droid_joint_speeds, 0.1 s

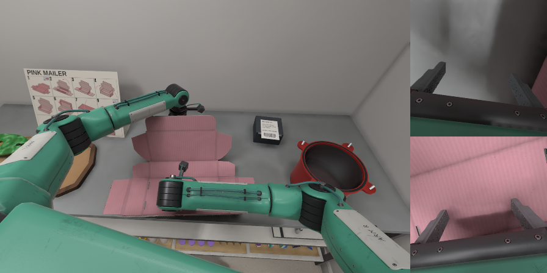R joints 52 -5 -98 94 30 -89 91, 396 188 835, 36 8 -93, 21 -98 -1, 108. L joints 58 37 -70 74 70 -87 -44, 651 284 860, -10 -2 -99, -97 -21 10, 110. Torso joints 733. Base. Head 16 49. Camera 131 24 1521, 63 18 -76, 27 -96 0

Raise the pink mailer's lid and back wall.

[0.00, 0.04, 0.03, -0.04, 0.18, 0.09, -0.21, 0.02, 0.00, 0.00, 0.00, 0.00, 0.00, 0.00, 0.00, 0.00, 0.000, 0.000, 0.000, 0.00, 0.00, 0.00]
